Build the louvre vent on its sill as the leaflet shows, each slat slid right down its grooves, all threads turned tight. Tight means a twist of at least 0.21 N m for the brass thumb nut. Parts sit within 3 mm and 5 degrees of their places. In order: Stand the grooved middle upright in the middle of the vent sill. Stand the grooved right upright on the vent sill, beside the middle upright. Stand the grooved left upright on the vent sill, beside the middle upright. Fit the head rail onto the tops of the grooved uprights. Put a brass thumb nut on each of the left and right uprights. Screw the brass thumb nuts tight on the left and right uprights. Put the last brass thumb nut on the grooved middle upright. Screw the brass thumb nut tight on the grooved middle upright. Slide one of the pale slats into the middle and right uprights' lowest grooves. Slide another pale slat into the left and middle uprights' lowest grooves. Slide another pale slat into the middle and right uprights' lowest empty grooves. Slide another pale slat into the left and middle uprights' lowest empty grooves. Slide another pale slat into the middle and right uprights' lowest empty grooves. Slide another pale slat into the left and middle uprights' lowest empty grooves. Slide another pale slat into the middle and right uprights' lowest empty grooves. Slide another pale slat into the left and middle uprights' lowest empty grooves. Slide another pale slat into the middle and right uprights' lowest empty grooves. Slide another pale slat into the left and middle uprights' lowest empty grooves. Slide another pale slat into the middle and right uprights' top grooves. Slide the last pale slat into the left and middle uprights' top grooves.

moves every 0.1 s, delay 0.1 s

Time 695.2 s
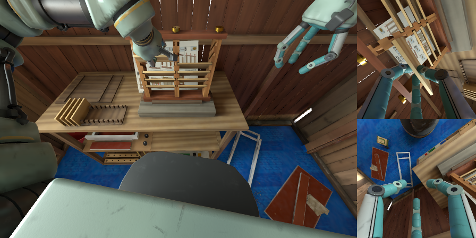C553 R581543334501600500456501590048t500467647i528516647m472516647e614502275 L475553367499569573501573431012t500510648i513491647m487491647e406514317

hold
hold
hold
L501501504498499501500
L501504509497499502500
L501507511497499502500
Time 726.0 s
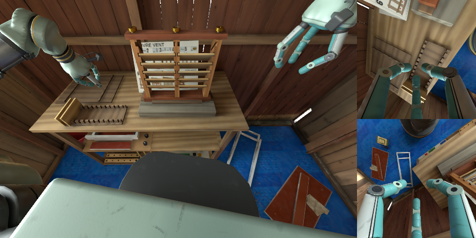C553 R581543334501600500456501590048t500467647i528516647m472516647e615502275 L403583367500594535579522443025t500521646i518489647m482490647e366545287

L439526495487475494500
L439526494488476496500
L439525494488477497500
L440526494489479498500
L440525494490481499500
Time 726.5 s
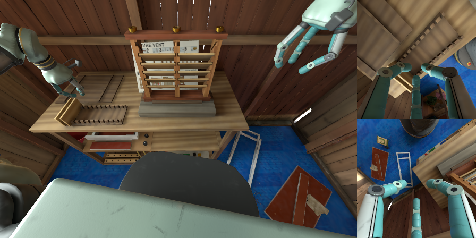C553 R581543334501600500456501590048t500467647i528516647m472516647e615502275 L372597363500599513598503478025t500521646i518489647m482490647e366547286

L442525494492483500500
L447525494494486501500
L463525496496491501500
L481524497
L495516498
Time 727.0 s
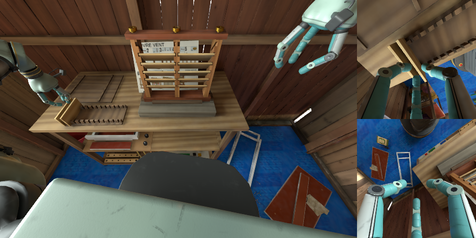C553 R581543334501600500456501590048t500467647i528516647m472516647e615502275 L349608361501600501600499502025t500521646i518489647m482490647e370550294

hold
hold
hold
hold
hold
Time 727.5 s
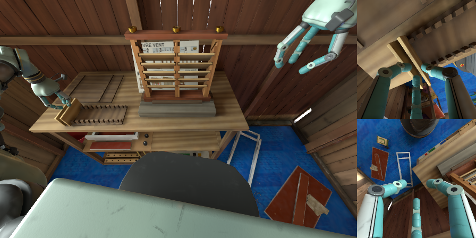C553 R581543334501600500456501590048t500467647i528516647m472516647e615502275 L346614361500600500600500504025t500521646i518489647m482490647e371552294

L502497499
L503497499
hold
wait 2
L501503499
L501509499501500500500
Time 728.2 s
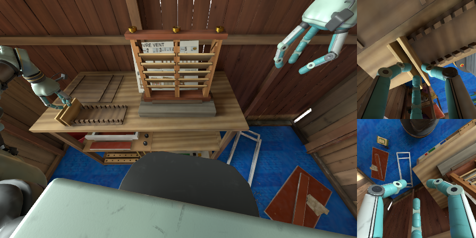C553 R581543334501600499456501590048t500467647i528516647m472516647e615502275 L347614361500600500600500504025t500521646i518489647m482490647e371552294

L501513499
L501513498
L501511499
L501509499
L501505499
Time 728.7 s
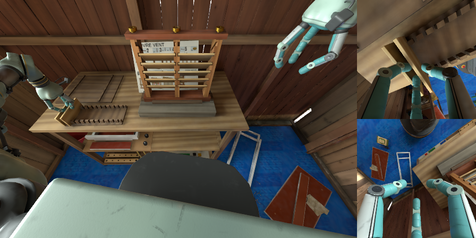C553 R581543334501600499456501590048t500467647i528516647m472516647e615502275 L347619361500600500600500504025t500521646i518489647m482490647e371554294

hold
L501499498
hold
hold
Lt500496501i496502500m504503500
hold
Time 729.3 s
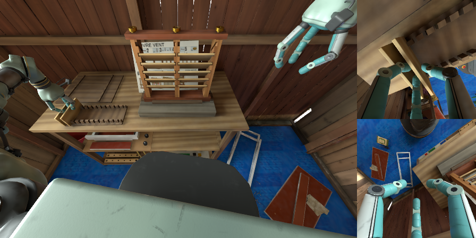C553 R581543334501600499456501590048t500467647i528516647m472516647e615502275 L347621361500600500600500504025t500521646i518489647m482490647e371555294

Lt500496501i496503500
Lt500496501
Lt500495501i499501500
Lt500494500
Lt500492498
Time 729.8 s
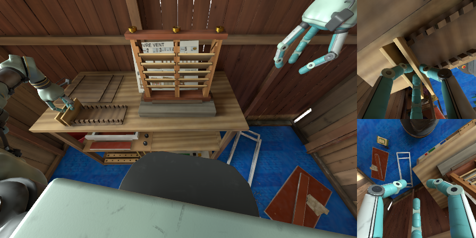C553 R581543334501600499456501590048t500467647i528516647m472516647e615502275 L347621361500600500600500504015t500515648i514492647m486492647e371555294

Lt500490496m501501499
Lt500488494i499502499
Lt500487493i499504498m501503498
Lt500487493i499506498m501506498
Lt500487493i499508498m502508498
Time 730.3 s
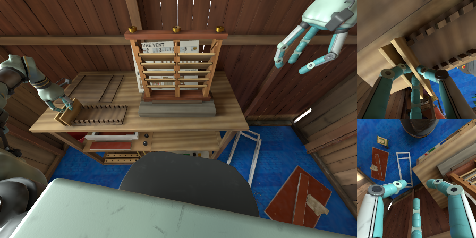C553 R581543334501600499456501590048t500467647i528516647m472516647e615502275 L347621361500600500600500504013t500509647i513490647m486490647e371555294

Lt500488493i497509497m503509497
L501496499
L501486499
L503474499
L509462498500501500500
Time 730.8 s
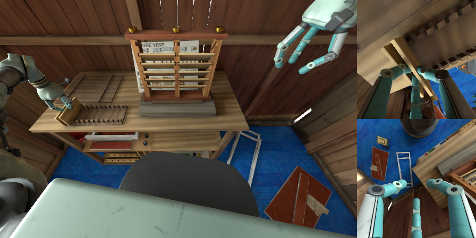C553 R581543334501600499456501590048t500467647i528516647m472516647e615502275 L347620361500600500600500504012t500509647i513490646m487490646e371554294

L518458498501503500500
L534459499504508500500
L549464499507515501500
L560468499510521501500
L563470498512525502500
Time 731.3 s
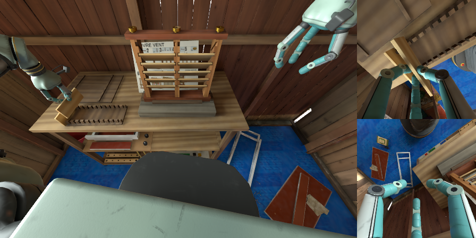C553 R581543334501600499456501590048t500467647i528516647m472516647e615502275 L359603361499600506600501492012t500509647i513490646m487490646e367548288

L563471498514527503500
L563471498514529505500
L563471499515531507500
L563470499516532508500
L563471498516532510500
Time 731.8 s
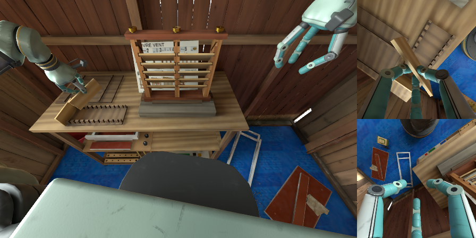C553 R581543334501600499456501590048t500467647i528516647m472516647e615502275 L387590362499596528586515452012t500509647i513490646m487490646e363547281

L563471498516532512500
L563471498516531514500
L563471499516530515500e510489519
L563471499516528516500
L562471499515526516500
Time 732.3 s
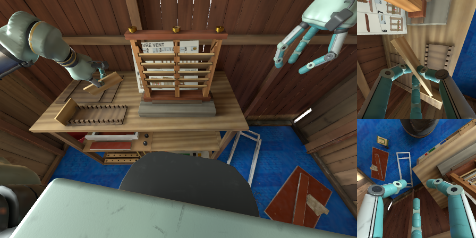C553 R581543334501600499456501590048t500467647i528516647m472516647e615502275 L412579363499587549554542427012t500509647i513490646m487490646e365545285

L562471498514524516500
L562472498513521516500
L562472499512518515500
L563471500510515513500
L563471500506510509500
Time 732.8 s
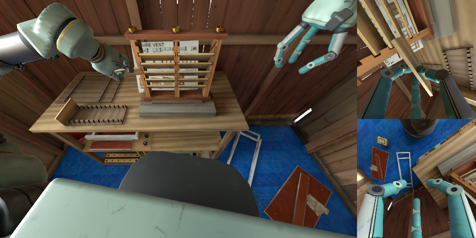C553 R581543334501600499456501590048t500467647i528516647m472516647e614502275 L442565363499573568509568427012t500509647i513490646m487490646e376536300

L563470499
L562470499
L561470500
L561471500
L562471500
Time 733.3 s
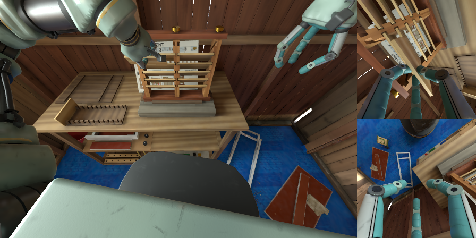C553 R581543334501600499456501590048t500467647i528516647m472516647e614502275 L467553364499571571500571429012t500509647i513490646m487490646e398521316

L562471500
L562470499
L561471499
L561470500
L559472500
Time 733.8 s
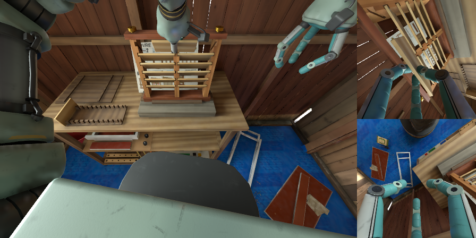C553 R581543334501600500456501590048t500467647i528516647m472516647e614502275 L498540364499571570501570429012t500509647i513490646m487490646e426507321

L554474501
L540484503
L524494507
L510500506
hold
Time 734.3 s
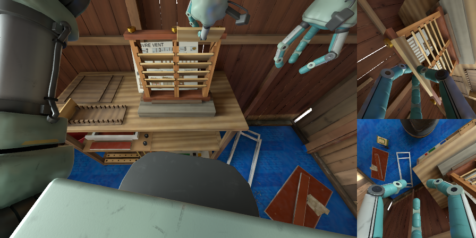C553 R581543334500600500456501590048t500467647i528516647m472516647e614502275 L517532367499571570501570429012t500509647i513490646m487490646e447500320

hold
hold
hold
hold
hold
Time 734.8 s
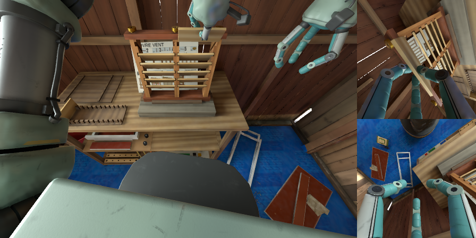C553 R581543334501600500456501590048t500467647i528516647m472516647e614502275 L518533367499571571501571429012t500509647i513490646m487490646e449501320

L497499499
L496500499
L496500499
hold
hold
hold
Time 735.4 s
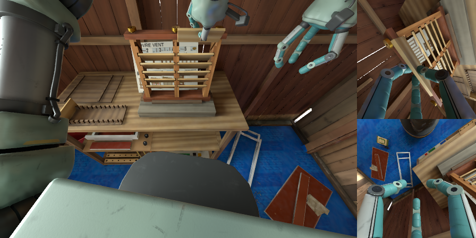C553 R581543334500600500456501590048t500467647i528516647m472516647e614502275 L517533367500571571501571429012t500509647i513490646m487490646e448501321

L498501503501499500500
L498504508502498500500
L498507511503498500500
L499508511
L499508510e501505503
L498509509e500504503
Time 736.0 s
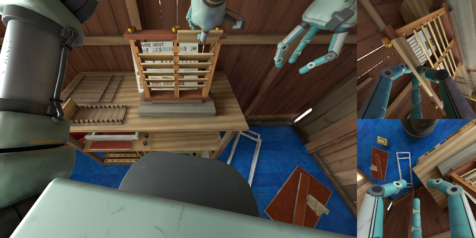C553 R581543334500600500456501590048t500467647i528516647m472516647e614502275 L517536371498569572502572431012t500509647i513490646m487490646e448503322

L498511509e500506504
L498514510
L499515513
L498514514
L498509509
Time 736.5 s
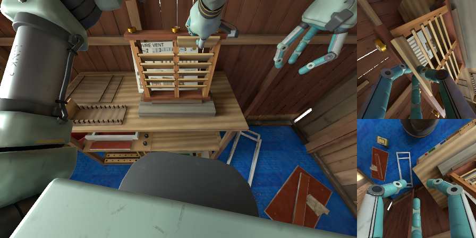C553 R581544334500600500456501590048t500467647i528516647m472516647e614502275 L517542376498569572502572431012t500509647i513490646m487490646e448506323

L498504503
hold
hold
hold
Lt500491495i497505498m503505498
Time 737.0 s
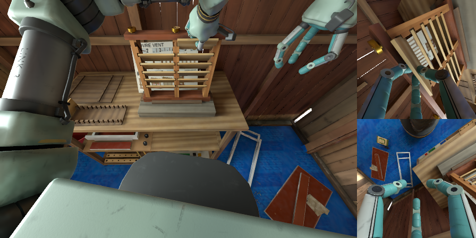C553 R581544334500600500456501590048t500467647i528516647m472516647e614502275 L517544378498569573502573431012t500509647i513490646m487490646e448508324

L499498498t500497498i499502499m501502499
L499497498t500501500i501500500m499500500
L499496496t500502500i502499500m498499500
L499490490t500503500i503498500m497499500
L496485483t500503500i504498500m496498500
L484486479t500509499i505498500m494498500
L469495479t500507500i503500500m497500500
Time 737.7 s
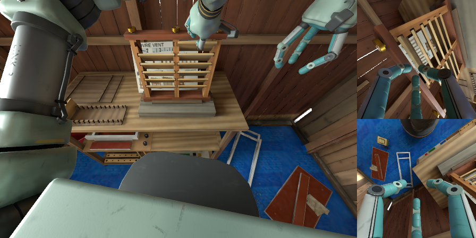C553 R581544334500600499456501590048t500467647i528516647m472516647e614502274 L516541374498569573502573431021t500514647i517488646m483488646e448505323

L454509486t500505500i500502500m500502500
L445521493i499502500e448516503
L441529498e444525504
L440531499
L441530498
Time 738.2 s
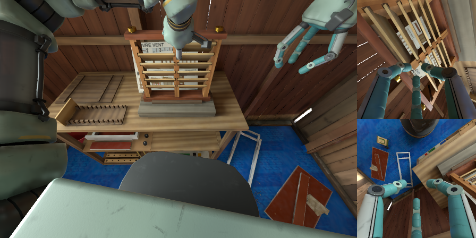C553 R581543334501600499456501590048t500467647i528516647m472516647e614502275 L496547370498569573502573431025t500520647i518489646m482489646e429507322

L441530498
L441530497500499499500
L441531498499498498500
L441531499496495495500
L441530499492490491500
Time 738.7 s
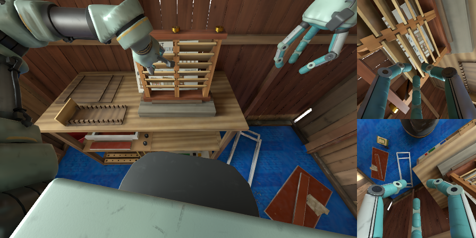C553 R581543334501600500456501590048t500467647i528516647m472516647e614502275 L470562370499569572504572431025t500520647i518489646m482489646e403519318

L441529499488485486500
L441529499486481484500
L441529500485478483500
L442529500484476483500
L442529500483473483500
